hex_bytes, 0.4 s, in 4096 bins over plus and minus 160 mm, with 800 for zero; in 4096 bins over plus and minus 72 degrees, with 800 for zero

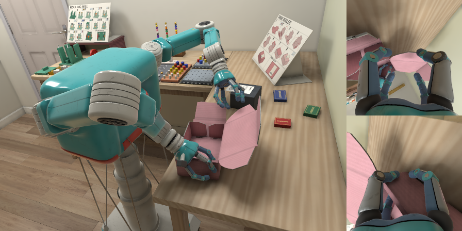R 49 573 580, 70 68 -23, -45 66 60, 30, tips 0 -22 123, 22 0 123, 0 21 123, -22 0 123. L 170 476 825, 21 68 -70, 94 6 34, 70, tips 0 42 123, 42 0 123, 0 -42 123, -42 0 123. Base. Camera 609, -6 52 85, 99 11 0

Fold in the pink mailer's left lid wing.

800800800800800800E178008008008008008008008117FF8008008007B88969AD7EE7C285FA3E8007FD7F57F88007F580080A7F58088007F5800800800
